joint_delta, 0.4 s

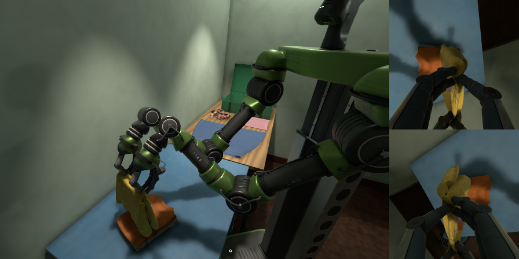R joints -5 34 101 22 -87 160, 691 -115 264, 18 11 -98, -82 -54 -21, 0, tips 0 -11 143, 12 3 147, -12 2 145. L joints -33 36 97 -46 -99 -139, 627 -10 264, 18 11 -98, 84 49 21, 0, tips 0 12 144, 12 -3 146, -12 -3 146. Torso joints 579. Base. Camera 567 482 742, -21 -87 -46, -98 22 2

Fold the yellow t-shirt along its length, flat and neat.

R497505516466503534500t500524487i500478487m500481489 L522506511558554431500t500475486i500521488m500520489 B500500500
